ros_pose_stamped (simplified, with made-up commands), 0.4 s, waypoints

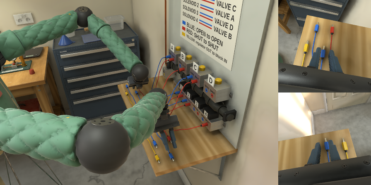R 788 -313 56, 3 -64 -77, -100 -4 0, 23. L 788 203 56, 2 64 -77, 100 -5 -1, 23. Base. Camera 519 -927 757, 20 82 -54, 96 -29 -7
right_pose: {position: {x: 0.7879, y: -0.3132, z: 0.0560}, orientation: {x: 0.678, y: -0.651, z: 0.246, w: 0.237}}
right_gripper: {position: 0.0228}
left_pose: {position: {x: 0.7878, y: 0.2034, z: 0.0561}, orientation: {x: -0.683, y: -0.647, z: -0.243, w: 0.238}}
left_gripper: {position: 0.0234}
base: {forward: 0.0000, left: 0.0000, turn_left: 0.000}

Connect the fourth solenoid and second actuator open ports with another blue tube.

right_pose: {position: {x: 0.7878, y: -0.3142, z: 0.0142}, orientation: {x: 0.666, y: -0.664, z: 0.241, w: 0.241}}
left_pose: {position: {x: 0.7906, y: 0.2031, z: 0.0145}, orientation: {x: -0.668, y: -0.662, z: -0.240, w: 0.241}}
